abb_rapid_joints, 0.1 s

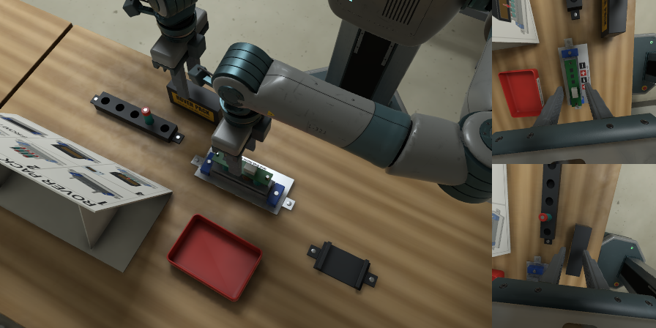R joints 116 55 -109 128 -77 84 -25, 470 -272 105, 0 0 -100, -100 -7 0, 38. L joints 98 6 -86 89 98 -95 -2, 568 -81 126, 0 0 -100, -100 -7 0, 48. Torso joints 553. Camera 884 107 879, -37 -21 -91, -51 86 1
T_ROB_R: MoveAbsJ [115.7,55.3,-108.6,127.7,-77.2,83.5,-24.7], vmax, fine, tool0;
T_ROB_R: g_MoveTo 37.6;
T_ROB_L: MoveAbsJ [98.3,5.8,-85.9,88.6,98.2,-94.8,-2.3], vmax, fine, tool0;
T_ROB_L: g_MoveTo 48.0;
Set_torso [552.7];

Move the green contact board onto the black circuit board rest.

T_ROB_R: MoveAbsJ [114.4,56.1,-108.5,118.2,-77.4,85.6,-34.6], vmax, fine, tool0;
T_ROB_L: MoveAbsJ [98.2,5.8,-85.9,88.6,98.2,-94.8,-2.3], vmax, fine, tool0;
